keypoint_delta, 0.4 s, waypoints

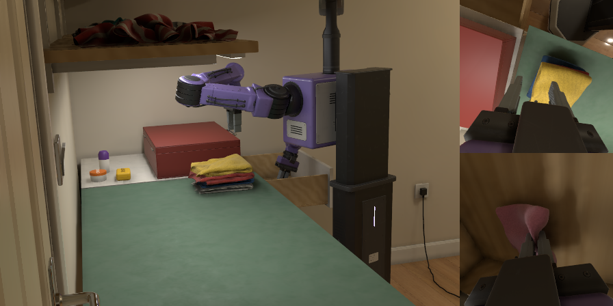R 204 744 2590, -35 93 -9, 90 36 24, 11. L 3 416 2268, 0 100 0, 39 0 -92, 51. Base. Camera 1398, -1 22 97, 100 4 0

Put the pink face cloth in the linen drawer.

R509501503520509504513502502 L500500500500500499501500500
